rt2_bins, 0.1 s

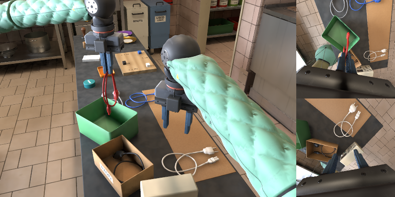R 590 -390 221, 0 0 -100, 9 -100 0, 50. L 671 -105 292, 0 0 -100, 31 -95 0, 6. Camera 103 -584 645, 73 42 -54, 49 -87 -2

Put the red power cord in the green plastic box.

0 128 128 128 128 128 128 139 126 126 115 128 128 122 254
